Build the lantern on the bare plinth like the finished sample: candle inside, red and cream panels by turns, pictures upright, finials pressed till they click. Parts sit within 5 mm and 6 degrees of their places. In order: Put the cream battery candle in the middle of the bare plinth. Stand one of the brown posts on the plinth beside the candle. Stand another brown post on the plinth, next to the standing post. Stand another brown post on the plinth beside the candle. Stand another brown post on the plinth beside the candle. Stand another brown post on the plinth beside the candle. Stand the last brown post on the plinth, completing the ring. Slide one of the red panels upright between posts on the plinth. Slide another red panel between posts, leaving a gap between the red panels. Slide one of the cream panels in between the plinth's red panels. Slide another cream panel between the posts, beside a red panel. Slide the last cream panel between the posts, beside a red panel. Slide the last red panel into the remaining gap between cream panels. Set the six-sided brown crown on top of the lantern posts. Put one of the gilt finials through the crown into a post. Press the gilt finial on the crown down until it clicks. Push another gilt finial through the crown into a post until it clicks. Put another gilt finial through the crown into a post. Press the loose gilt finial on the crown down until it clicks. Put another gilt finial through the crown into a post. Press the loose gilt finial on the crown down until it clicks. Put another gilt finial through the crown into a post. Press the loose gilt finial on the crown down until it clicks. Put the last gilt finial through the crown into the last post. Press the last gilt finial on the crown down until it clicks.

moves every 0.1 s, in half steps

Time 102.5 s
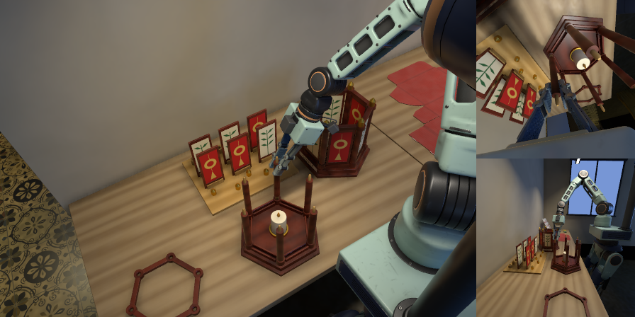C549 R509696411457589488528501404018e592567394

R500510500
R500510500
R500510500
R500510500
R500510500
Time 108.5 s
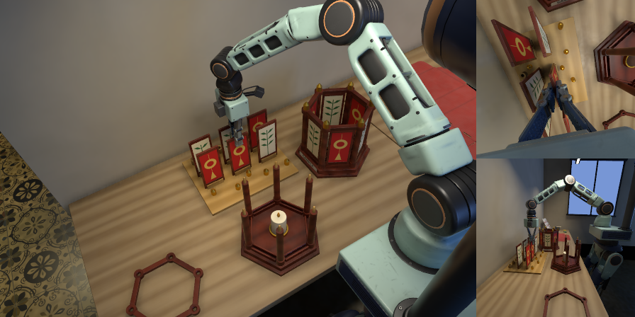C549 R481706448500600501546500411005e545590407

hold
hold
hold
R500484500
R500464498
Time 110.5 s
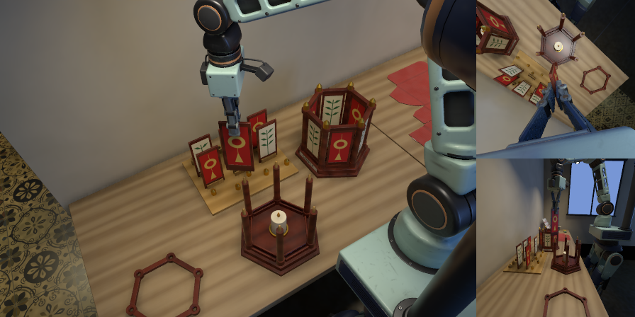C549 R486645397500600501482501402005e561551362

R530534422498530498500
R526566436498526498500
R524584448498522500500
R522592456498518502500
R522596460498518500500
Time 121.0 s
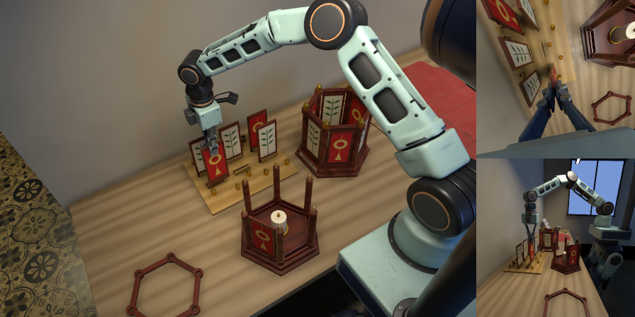C549 R463696432500600500547500412005e537587401

R582480442
R588484440
R590490438e560438468
R586492438e556446466
R576494446e544456466
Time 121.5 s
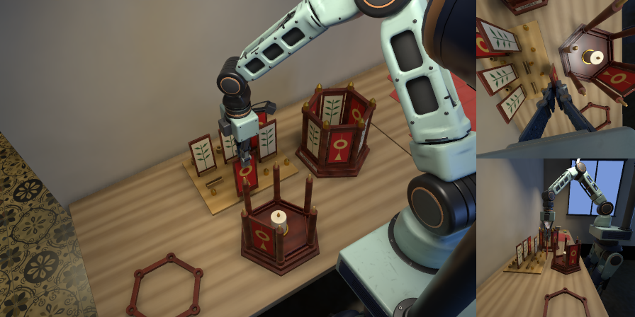C549 R489692414499600500547501412005e553568391

R558500458e530470474
R534512476e512490490
R514520492e498504504
R502516498e494506508
Re498504504
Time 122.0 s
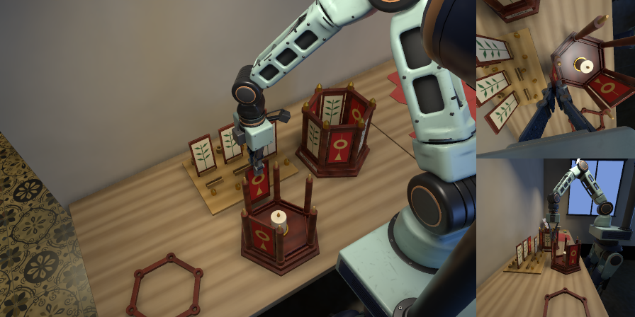C549 R495695409500600499547499412005e557565389

hold
hold
R502500500
R502502496
R502504494
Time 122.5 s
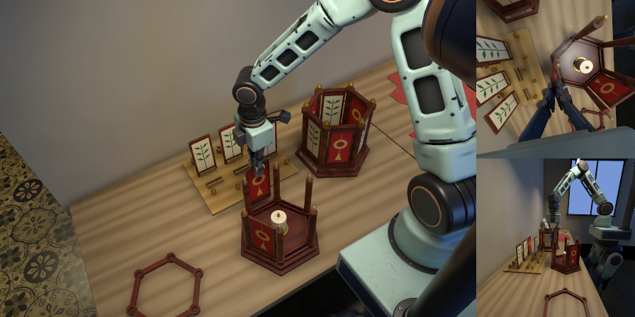C549 R495695409500600499547499412005e557565388

R502504492
R502504492
R504504490
R504504490
R506502490
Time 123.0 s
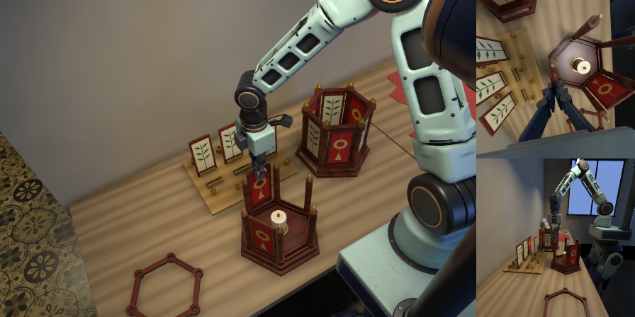C549 R496696406500600499547500412005e557564388

R506500492
R504500494
R502500494
R500504496
R500506498
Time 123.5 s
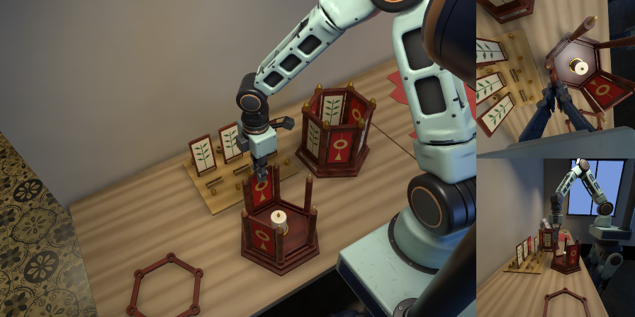C549 R497697405500600499547499412005e557564387

R500508500
R500508500
R500510500
R500510500
R500510500
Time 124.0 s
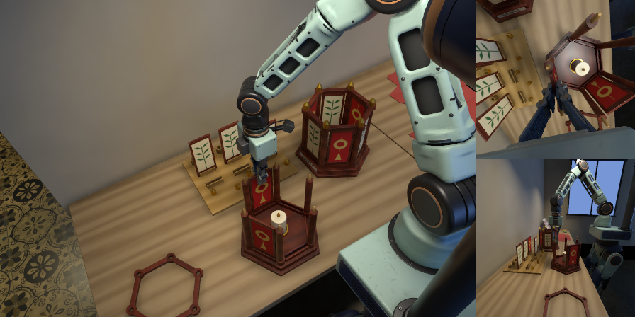C549 R497699405500600499547499412005e556565388

R500510500
R500510500
R500510500
hold
R500500500
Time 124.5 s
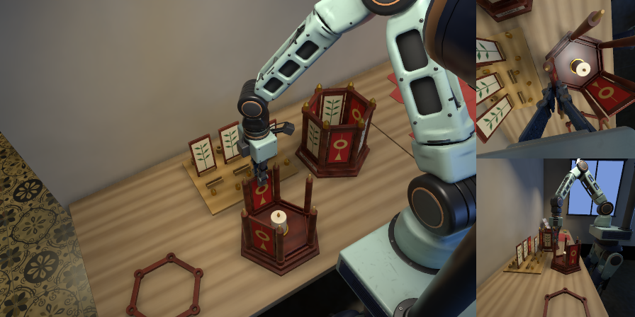C549 R497701405500600499547500412005e555566389

hold
hold
hold
hold
hold
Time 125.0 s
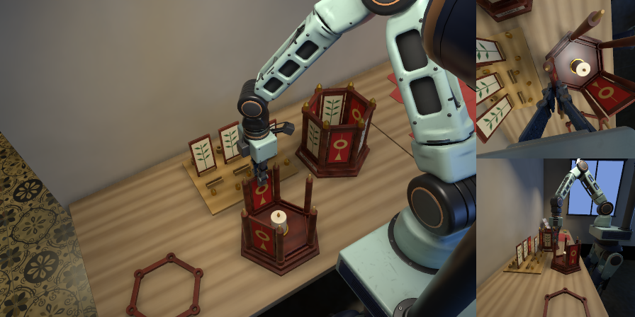C549 R497701405500600499547500412005e555566389

R500500500500500500510
R500500500500500500509
hold
hold
hold
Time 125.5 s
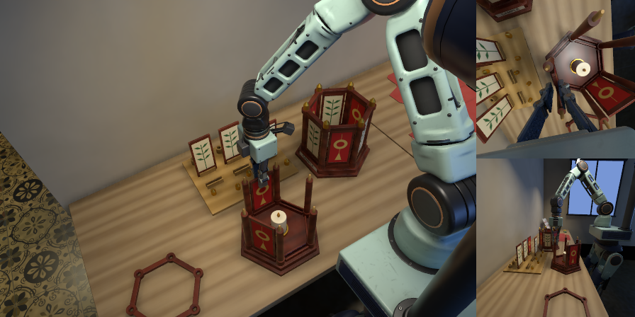C549 R497701405500600499547500412015e555566389

hold
hold
R500498500
R500496500
R500492500
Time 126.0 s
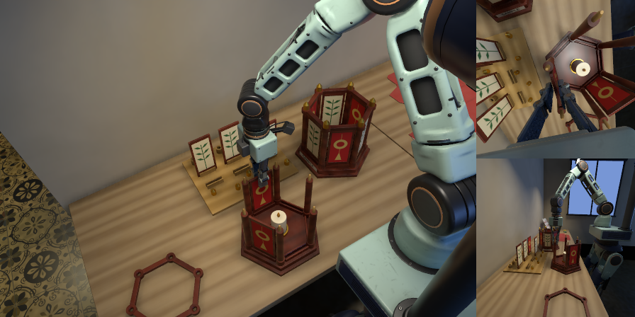C549 R497700405500600499547499412015e555565388

R500484500500500500517
R500472500
R500460500
R500450502
R496452510
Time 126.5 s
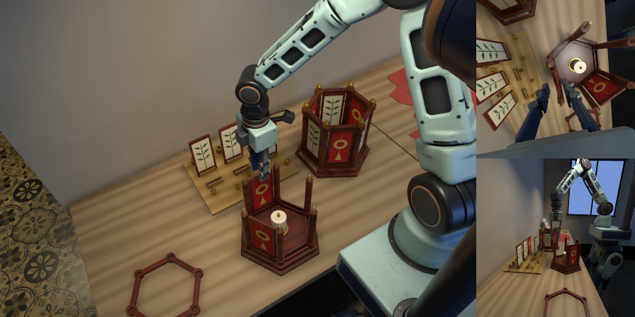C549 R497690405499600500547500412032e559561384

R488474528
R478494552
R470504574
R464504588
R462504594502500500500
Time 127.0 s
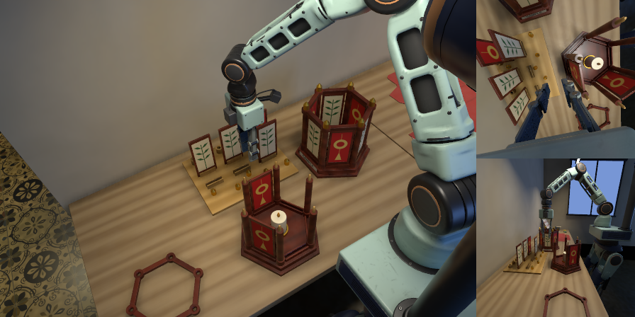C549 R490689423500600499547499412032e557567392

R462506594
R460506594
R460506594
R460506598
R462506592
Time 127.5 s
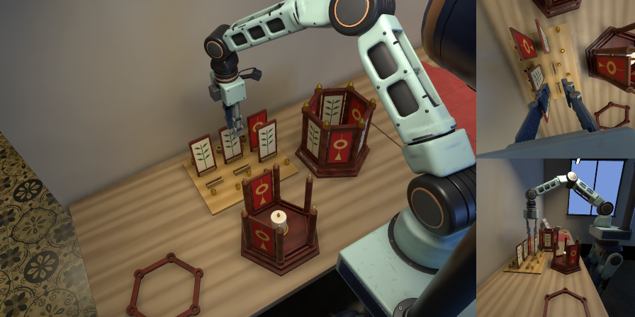C549 R479690449501600499547499412032e548584404

R466506584
R472508566
R482514540
R492516518
R496510504
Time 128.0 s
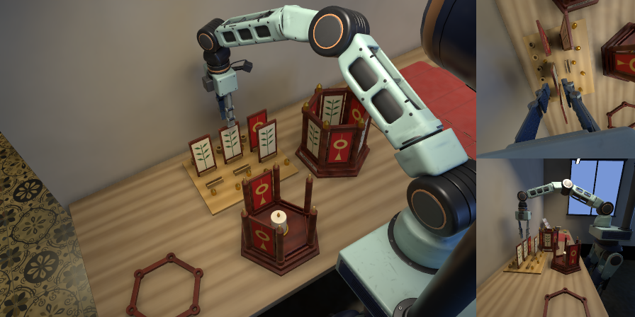C549 R474694461501600499547499412032e541598409

R498502500
hold
hold
R500514502
R500528502
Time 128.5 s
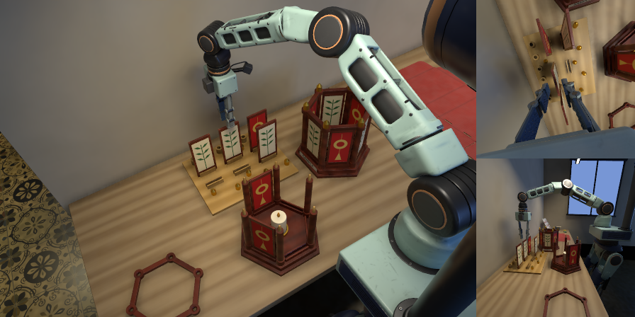C549 R474696461500600500547500412032e540598410

R500542500
R500546500
R500540500
R500528500
R500514500
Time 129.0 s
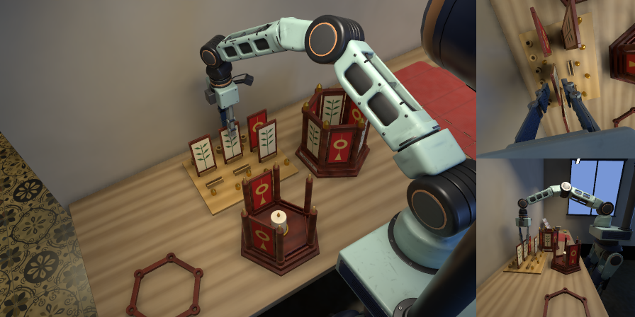C549 R474705461500600500547500412032e539603411

hold
hold
R500500500500500500468
hold
hold
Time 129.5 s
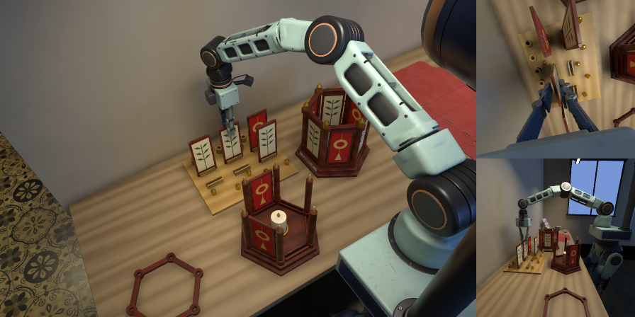C549 R474706461500600500547500412020e539603411

hold
hold
hold
hold
hold
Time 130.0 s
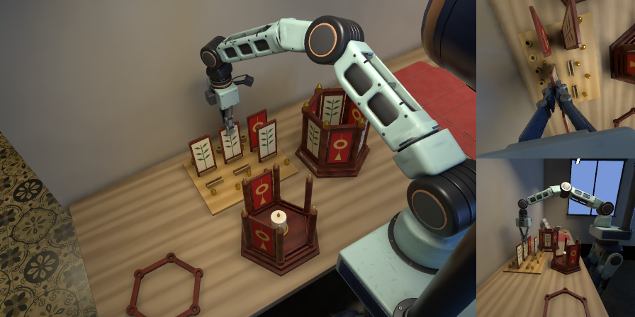C549 R474706461500600500547500412005e539603411

R500484500e508494500
R500468498e510486498
R500462490500498500500
R498466478500492500500
R494474454500482500500
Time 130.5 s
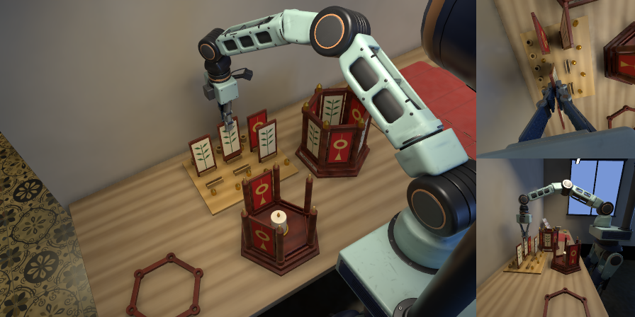C549 R474698458500600500551500414005e541598410

R492482434500474500500
R490486418500468498500
R490488412498466498500
R492488410498466500500
R496488408498464500500
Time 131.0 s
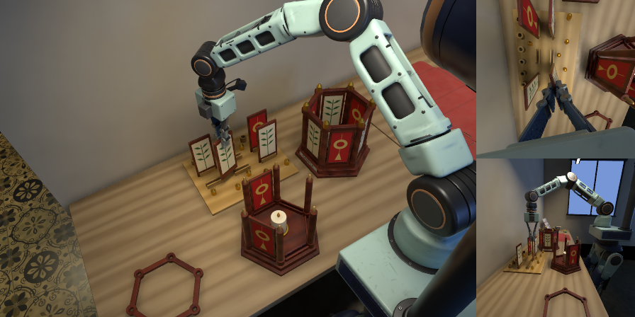C549 R471695437500600501572500431005e544586404

R496490408498464500500
R498494408498464500500
R500496410500466498500
R504494412500466498500e506476482
R508494410498464500500
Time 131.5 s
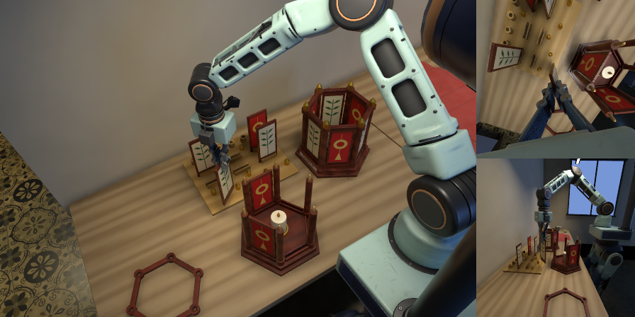C549 R471692410500600501593500462005e545577397

R512496412498466500500
R520498414498466498500
R528498416498466498500
R536500430498470500500
R538502450498476500500
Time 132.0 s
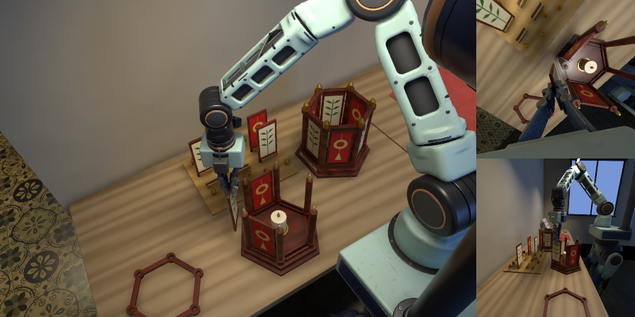C549 R477692390500600501599500490005e549569390

R526512474498484498500
R510520490
R502516498
R500506500
hold
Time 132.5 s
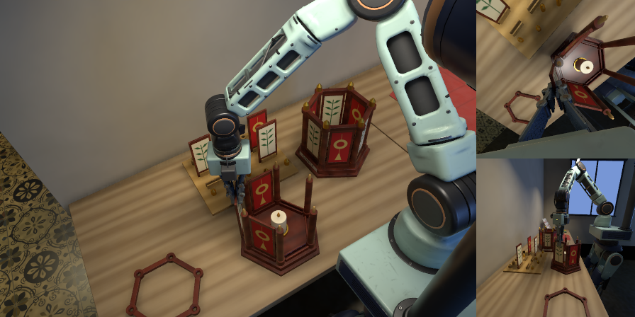C549 R481695386501600500600499497005e549569390

hold
R502502500
R506502500
R508504500
R508504500
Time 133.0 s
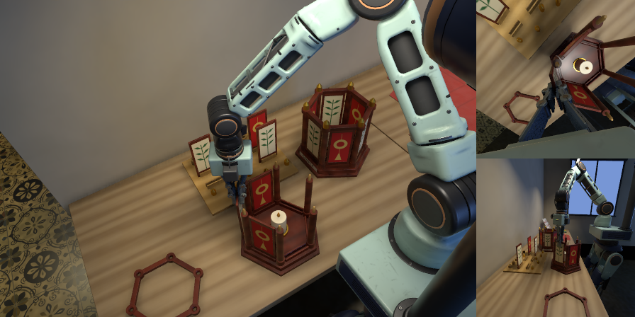C549 R482696386500600500600500497005e549569390

R510504500
R512504500
R510502498
R510500500
R508500500
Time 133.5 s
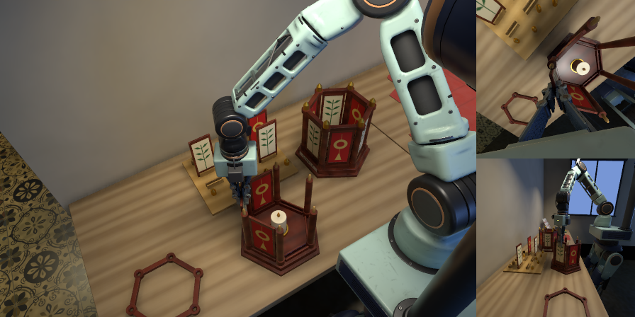C549 R485696386500600500600499497005e551568390

R508500500
R504502500
R502504500
R500508500
R500510500
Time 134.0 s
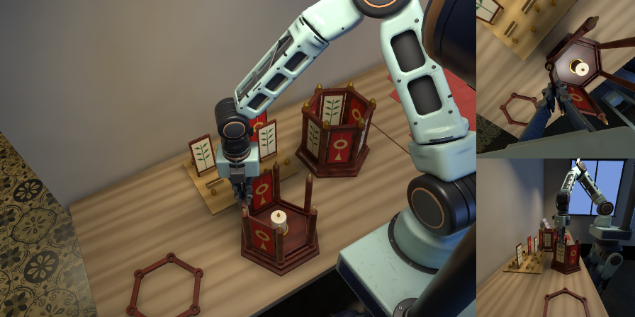C549 R486697386501600500600499497005e551568390

R500510500
R500510500
R500510500502500502500
R500510500
R500510500
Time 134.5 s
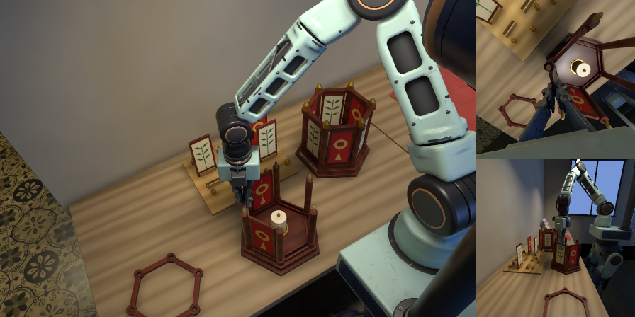C549 R486700386500600500600500497005e550569391

R500510500
R500508500
R500500500
hold
hold
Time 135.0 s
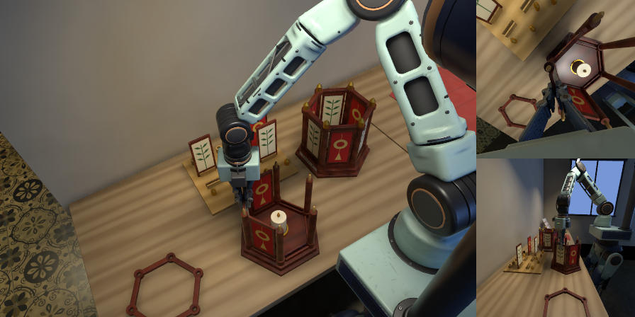C549 R486701386500600500600500497005e549569391

hold
hold
hold
R500500500500500500510
R500500500500500500509
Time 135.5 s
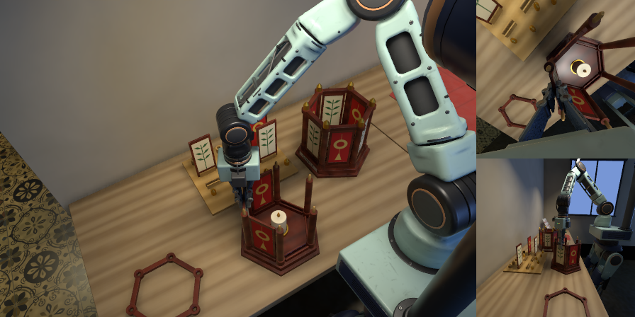C549 R486701386500600500600500497009e549569391

hold
hold
hold
hold
hold
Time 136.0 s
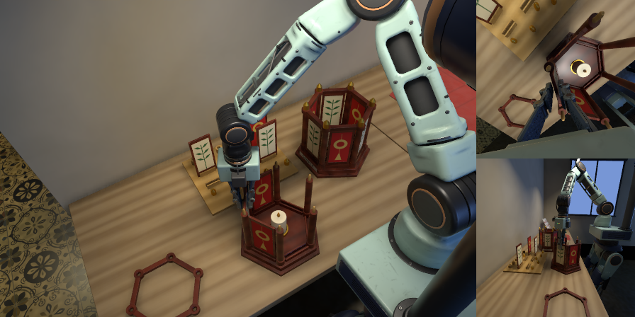C549 R486701386500600500600500497015e549569391

R500498500
R500494500
R500490500
R500482500500500500517
R500472500
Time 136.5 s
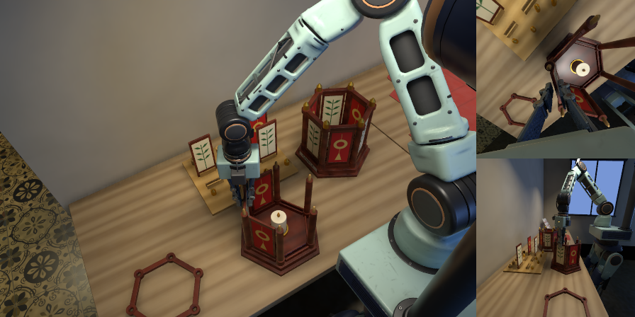C549 R486697386500600500600500497019e550568390

R500458500
R498446502500502500500
R490446516500508500500
R478456538498518500500
R468468558498526498500
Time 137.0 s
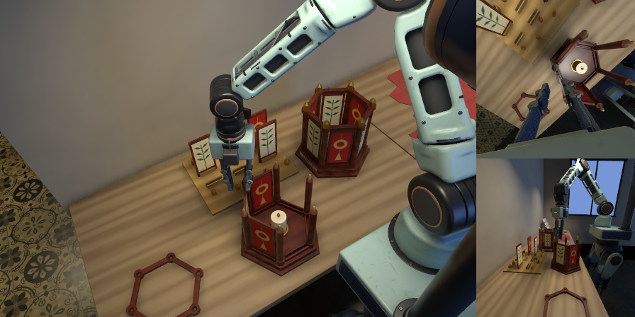C549 R483685390499600500599501490032e556564387

R464478568500532500500
R460486570500536500500
R460494572500536500500
R458502574500534502500
R458508574502534502500
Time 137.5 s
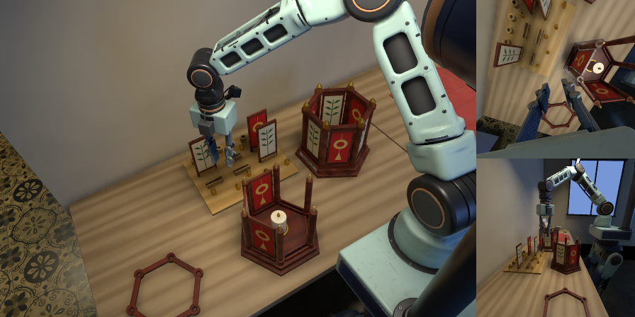C549 R473682410500600499591500459032e549571393

R460512572502534500500
R458514572502536500500
R458516572502534502500
R460516574502534502500
R460518574502536502500
